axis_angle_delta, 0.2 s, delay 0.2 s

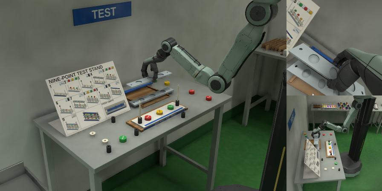R 657 -139 140, 1 0 -100, 90 -43 1, 50, tips 20 23 148, 30 91 150, 8 91 150, -13 52 67. Base. Camera 25 1521 863, 34 -84 -43, -93 -38 0

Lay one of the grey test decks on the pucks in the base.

position: -7.9 5.5 2.6; rotation: 0.32 0.75 0.58 0.9; gripper: 3.5; thumb: 0.3 3.1 -0.8; index: -0.1 -1.7 -0.3; middle: 0.0 -1.6 -0.4; ring: 0.0 0.0 0.0
base: 0.0 0.0 0.0
